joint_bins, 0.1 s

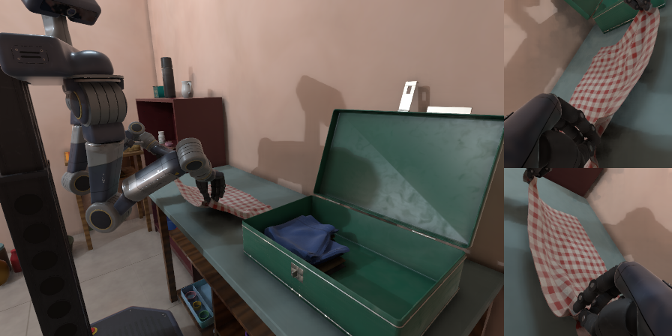R joints 75 -4 -37 123 47 -107 -66, 343 -221 113, 12 13 -98, 68 71 17, 0, tips 16 47 122, 26 53 125, 4 54 125, -13 47 122, -28 50 109. L joints 26 -13 -9 130 39 -91 -54, 340 143 113, 12 -12 -98, -69 70 -17, 0, tips 15 -51 120, 23 -54 124, 3 -53 124, -13 -50 121, -28 -52 109. Torso joints 591. Base. Camera 5 -975 450, 54 79 -28, 82 -57 -3

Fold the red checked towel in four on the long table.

124 137 124 127 129 131 138 0 128 128 128 128 128 128 128 128 128 128 128 128 128 128 128 126 138 125 126 127 123 135 1 128 128 128 128 128 128 128 128 128 128 128 128 128 128 128 128 128 128 128
